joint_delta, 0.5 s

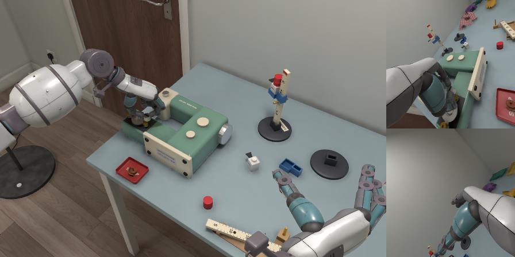R joints 100 37 -32 139 9 -103 126, 710 -155 451, 87 47 -15, 49 -86 13, 119, tips 21 -14 152, 30 130 154, 6 130 155. L joints 122 58 -75 71 107 -67 -37, 889 440 126, 2 -3 -100, -70 72 -3, 6, tips 24 -38 133, 27 -74 135, 9 -56 78. Torso joints 269. Base. Camera 314 -179 931, 55 41 -72, 58 -82 -2

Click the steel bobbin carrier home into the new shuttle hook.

R502499501500501499499500t500500500 L492495513429514476432494t502482492i503517490m500500500 T498 B500500500
